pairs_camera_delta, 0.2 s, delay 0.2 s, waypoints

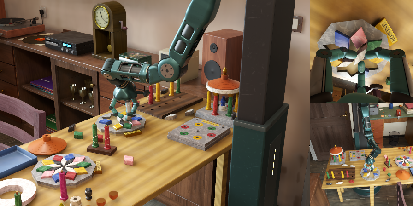R -121 64 1833, 0 93 37, -68 27 -68, 21, tips 0 -20 137, 16 9 136, -16 9 137. Base. Camera 1615, 0 -93 -37

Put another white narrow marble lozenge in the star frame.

position x=-1 y=+4 z=+1 rotation rx=-0.4 ry=-0.4 rz=-0.2 grip=-14 thumb thumb_x=+0 thumb_y=+4 thumb_z=-2 index index_x=-3 index_y=-3 index_z=-3 middle middle_x=+3 middle_y=-4 middle_z=-2 | base forward=+0 left=+0 turn_left=+0.0
